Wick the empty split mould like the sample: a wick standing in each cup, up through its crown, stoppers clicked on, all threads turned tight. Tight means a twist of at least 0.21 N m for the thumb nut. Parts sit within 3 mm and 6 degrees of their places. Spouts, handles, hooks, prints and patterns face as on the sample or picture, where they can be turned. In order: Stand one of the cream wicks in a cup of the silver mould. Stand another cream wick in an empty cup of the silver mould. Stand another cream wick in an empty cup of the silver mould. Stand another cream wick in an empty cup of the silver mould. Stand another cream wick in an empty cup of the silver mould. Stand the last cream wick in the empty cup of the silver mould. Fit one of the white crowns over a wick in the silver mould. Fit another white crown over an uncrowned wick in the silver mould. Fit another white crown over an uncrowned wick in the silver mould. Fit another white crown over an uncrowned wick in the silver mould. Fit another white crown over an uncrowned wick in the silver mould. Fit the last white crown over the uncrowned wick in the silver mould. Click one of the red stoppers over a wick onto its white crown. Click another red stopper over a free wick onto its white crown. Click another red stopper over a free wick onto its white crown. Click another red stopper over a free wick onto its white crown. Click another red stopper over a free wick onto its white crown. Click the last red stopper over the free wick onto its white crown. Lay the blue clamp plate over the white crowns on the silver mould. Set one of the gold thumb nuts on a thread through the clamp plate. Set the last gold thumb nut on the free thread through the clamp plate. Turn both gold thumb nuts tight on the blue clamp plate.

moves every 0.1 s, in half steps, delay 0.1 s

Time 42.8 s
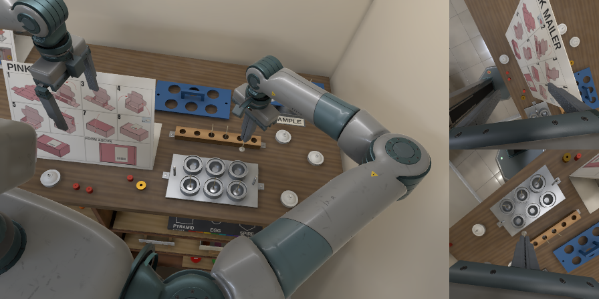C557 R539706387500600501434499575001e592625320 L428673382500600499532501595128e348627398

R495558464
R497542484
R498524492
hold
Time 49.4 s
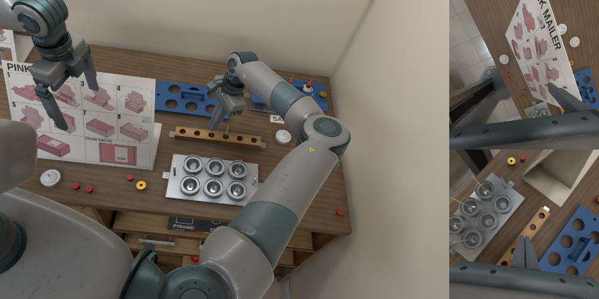C557 R516726412477597488456500590001e568643345 L428673383500600499532501595128e348627398

R501472496e498482502
R501442494e504464501
R502418487e511456496
R503402465
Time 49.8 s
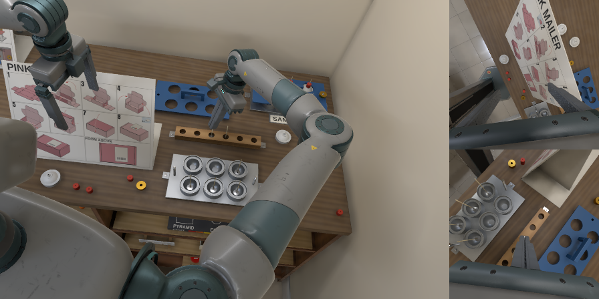C557 R516720412477597489456500590001e570638344 L428673383500600499532501595128e348627398

R508398439
R512416408
R516442385
R515474371
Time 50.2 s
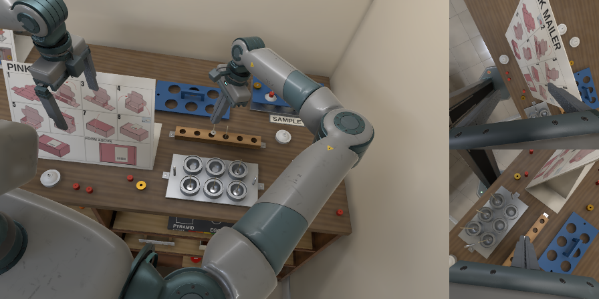C557 R516707405477597489457500590001e576631339 L428673383500600499532501595128e348627398

R515500371
R511534392
R508556419
R504562450498498500500
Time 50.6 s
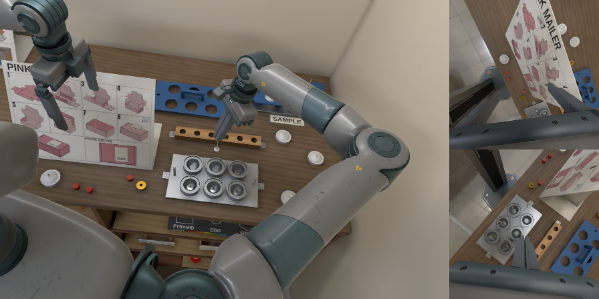C557 R519705386477597489457499590001e587630327 L428673382500600499532500595128e348627398

R501552473e506522491
R500534488e502514498
hold
hold
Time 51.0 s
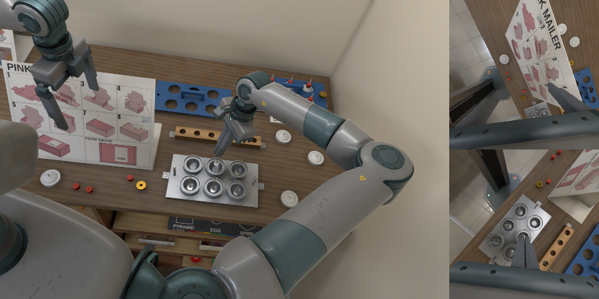C557 R520715380477597489456500590001e590635323 L428673383500600499532501595128e348627398

hold
hold
hold
R500498498
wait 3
R500510498
R500524498
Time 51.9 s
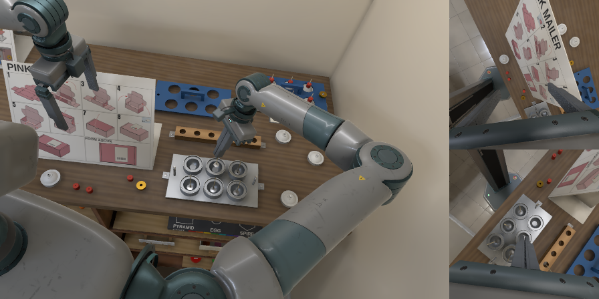C557 R520715380477597488456500590001e589635324 L428673383500600499532500595128e348627398

R500538498
R500542498
R500538498
R500528498
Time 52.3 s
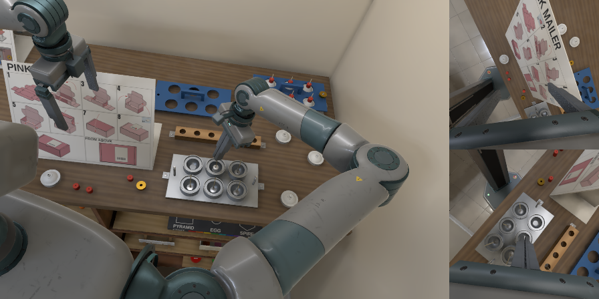C557 R520721380477597488456500590001e589638324 L428673383500600499532500595128e348627398

hold
R500506498502500500517
hold
hold
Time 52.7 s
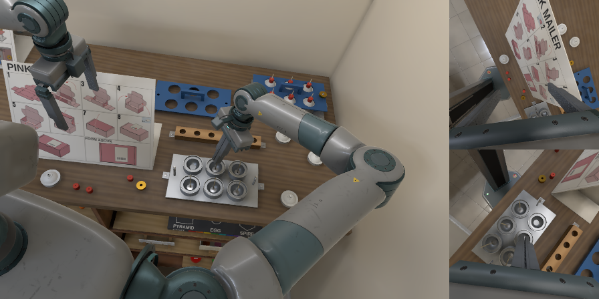C557 R519724380477597488456500590018e589640324 L428673383500600499532500595128e348627398

hold
R500496498
R500484498
R500470498
R502450502
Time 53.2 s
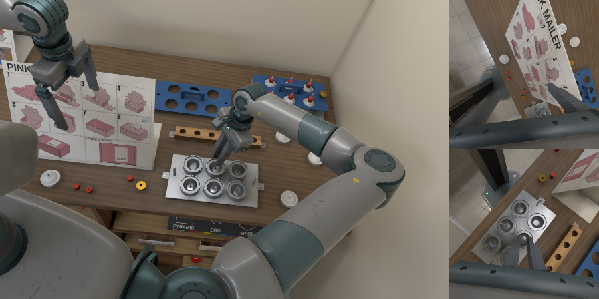C557 R519723380477597489456500590018e589639324 L428673383500600499532501595128e348627398

R504438511502498498508
R512440540504490491500
R523452573509482484500e463460550
R532472608512474477500
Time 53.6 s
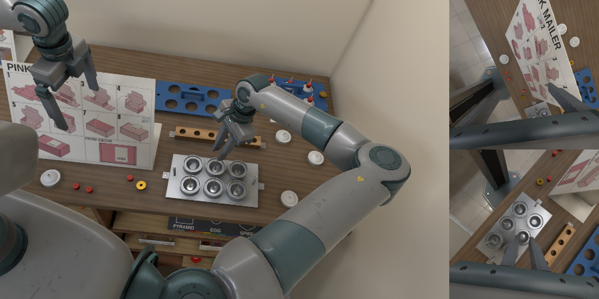C557 R520715382478597489455500589026e589635324 L428673382500600499532500595128e348627398

R538488627515470475500
R538508631517470474500
R536522619518472476500
R527532586515478481500
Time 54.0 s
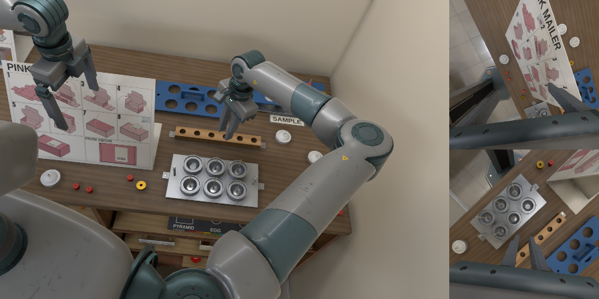C557 R526713403493600495440500580026e577631338 L428673383500600499532501595128e348627398

R516536552
R509528523
hold
hold
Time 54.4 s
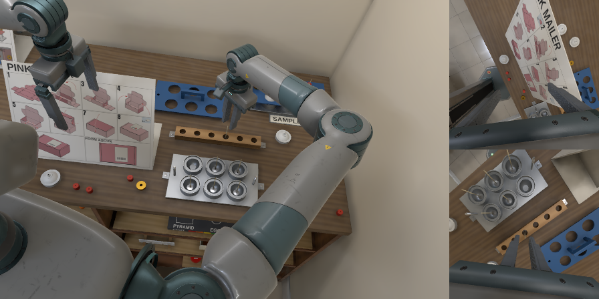C557 R529718412500600499435500576026e574633341 L428673383500600499532500595128e348627398

hold
R500500498502500500500
hold
R500498498
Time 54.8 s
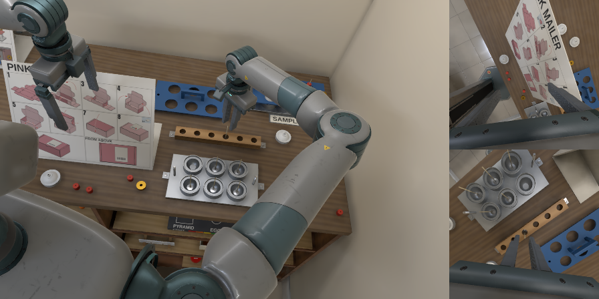C557 R529719412500600500434500575026e574634341 L428673383500600499532500595128e348627398

hold
hold
R500506498
R500518498
R500530498
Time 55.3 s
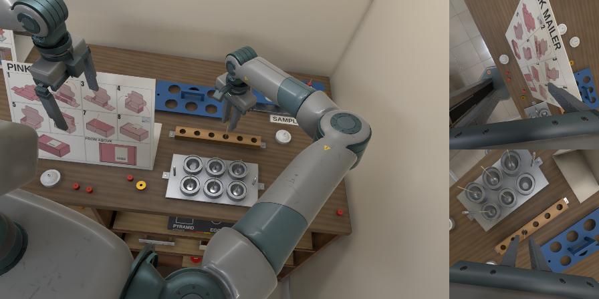C557 R529720412500600500434500576026e574634341 L428673383500600499532500595128e348627398

R500534498
R500534498
R499528496
R499518496
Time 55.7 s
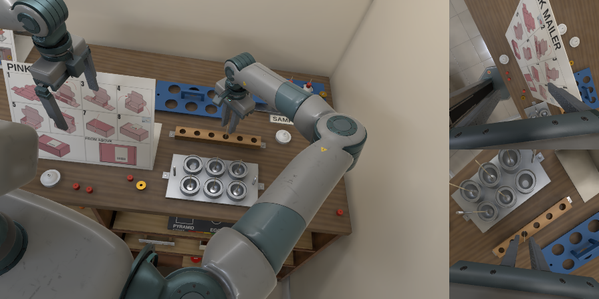C557 R529725412500600500434500575026e573637341 L428673383500600499532501595128e348627398

hold
hold
hold
R502498498500500500474
hold
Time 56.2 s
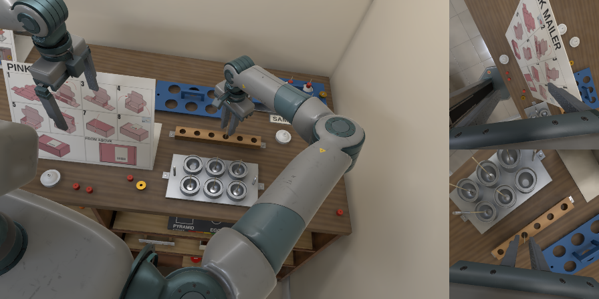C557 R529726412500600500434500575026e573638341 L428673383500600499532500595128e348627398

hold
hold
R500490498
R500476498
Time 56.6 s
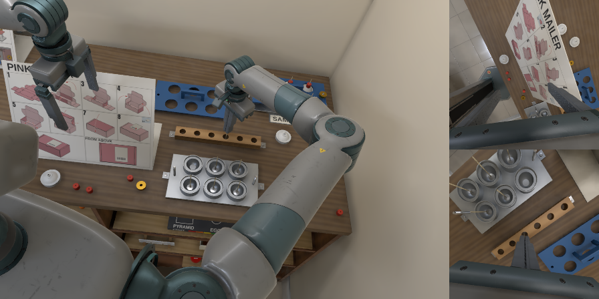C557 R529726412500600500434500576001e573638341 L428673383500600499532501595128e348627398

R497448496
R494416491e506450499
R478394474
R457390449
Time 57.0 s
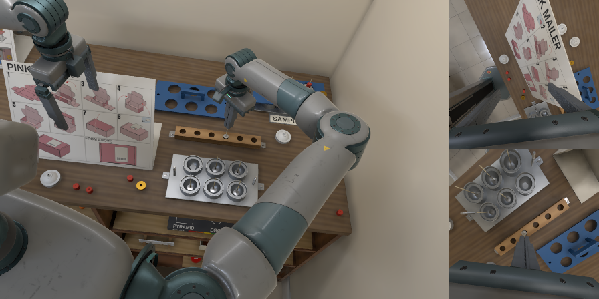C557 R529718411500600500435500576001e574635341 L428673383500600499532501595128e348627398

R434408423
R418434404
R407464392
R402490387
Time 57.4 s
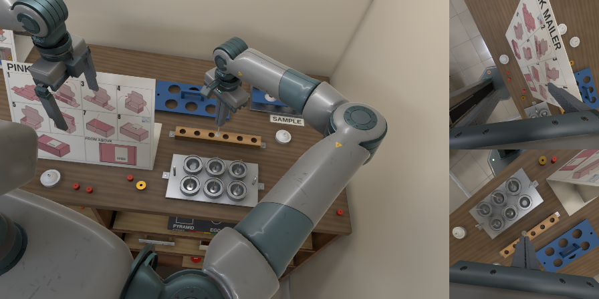C557 R518704400500600501434500576001e576625339 L428673383500600499532501595128e348627398

R408518394e490506510
R421550412e487524515
R444568436e483536518
R470568461
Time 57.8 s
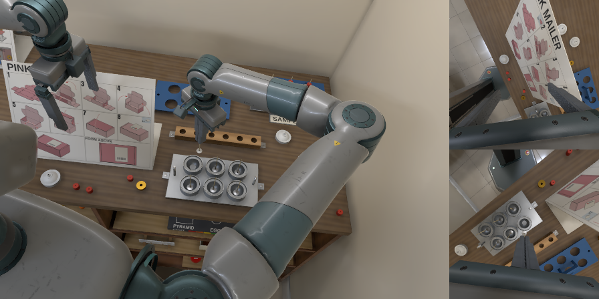C557 R504709384501600501434500576001e575626340 L428673383500600499532501595128e348627398

R486550480
R496528491
R499512496
hold
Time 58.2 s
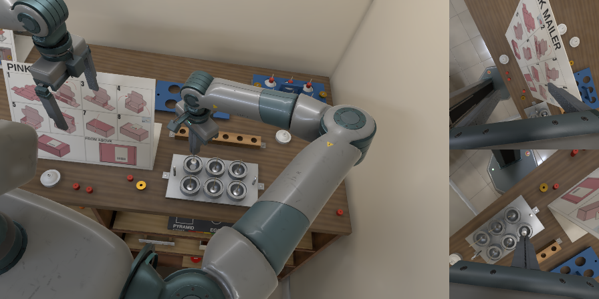C557 R502716382500600500434500576001e574630341 L428673383500600499532501595128e348627398

hold
hold
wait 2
R500510498
R500524498
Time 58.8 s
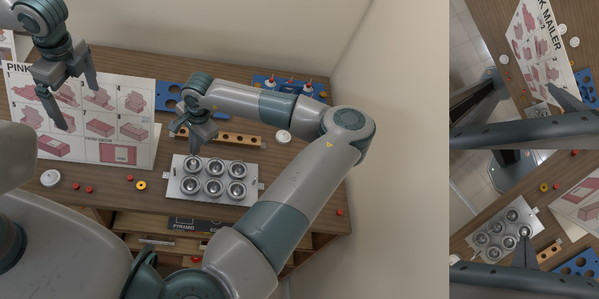C557 R502716382500600500434500576001e574630341 L428673383500600499532501595128e348627398

R499538496
R500542498
R500536498
R500528498
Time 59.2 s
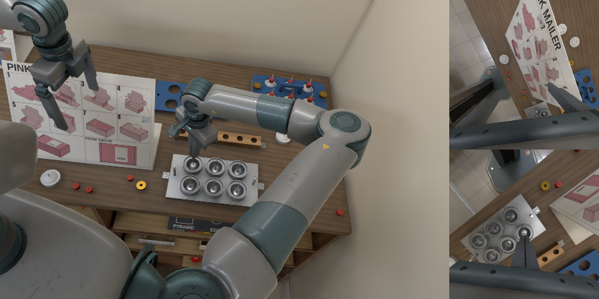C557 R502722382500600500434500576001e574634341 L428673383500600499532501595128e348627398

hold
R500506498500500500517
hold
hold
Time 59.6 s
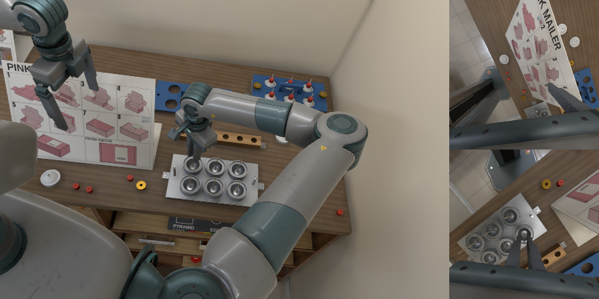C557 R502724382500600500434500576018e573635341 L428673383500600499532500595128e348627398

hold
R502496498
R502486498
R502470498
R504446499502500500500
R513426504502500500540
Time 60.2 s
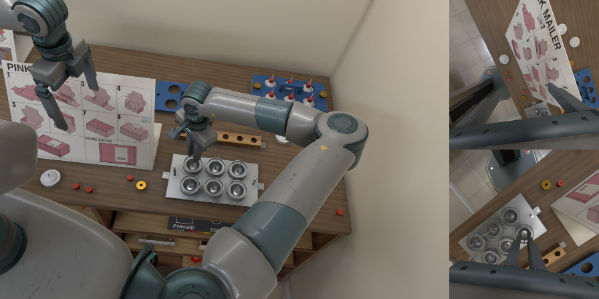C557 R502723382500600500434500576018e574635341 L428673383500600499532501595128e348627398

R542426516504500497540
R573440530505500495540
R605466544507500493524e537472462
R623486553506500491500e539484460
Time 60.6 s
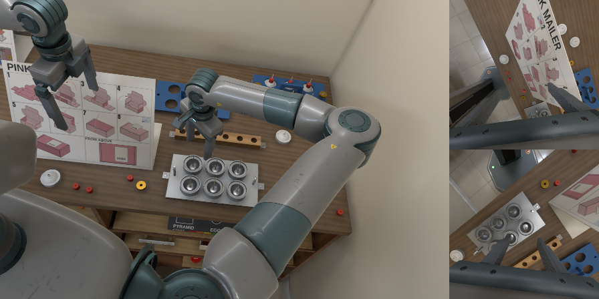C557 R509712385502600502434500575082e578627337 L428673383500600499532500595128e348627398

R632502559508500490500e535494462
R634508561508500490500
R636512560508500490500
R636512560508500490500
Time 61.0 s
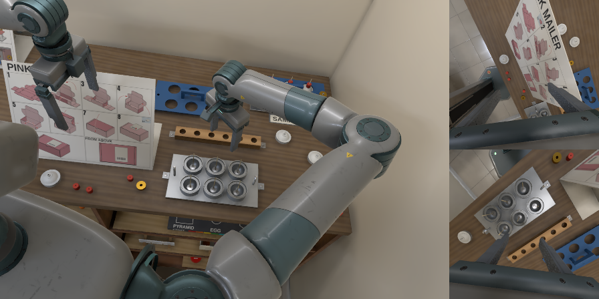C557 R529712395506600506434500575082e584626331 L428673383500600499532500595128e348627398

R638514560510500490500
R638514560510500490500
R636514560510500488500
R636514560510500488500
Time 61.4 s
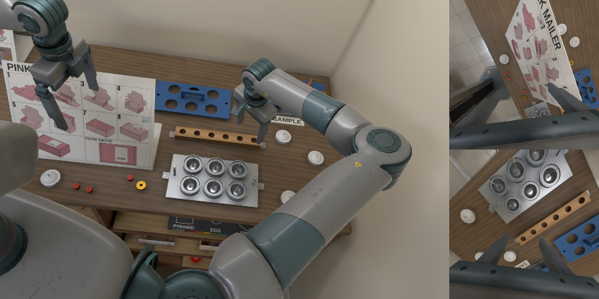C557 R551714405511599510434500575082e587629327 L428673383500600499532500595128e348627398

R634516561510500488500
R634522561510500490500
R621538555508500490500
R603552547506500491500
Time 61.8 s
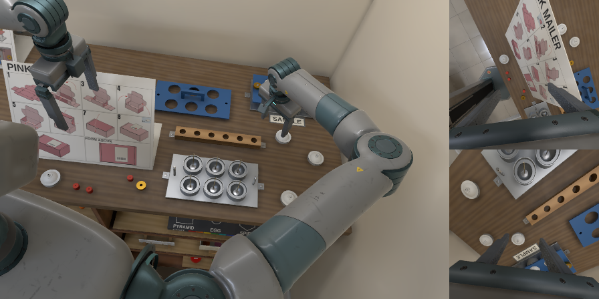C557 R572717415516598514434500575082e588632326 L428673383500600499532500595128e348627398

R569554531
R538548517e486528513
R516530507504500497500e491516508
R504516501
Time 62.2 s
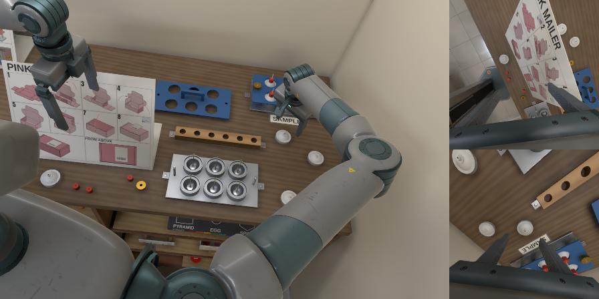C557 R583726420519597516434501575082e586637328 L428673383500600499532501595128e348627398

hold
hold
hold
hold
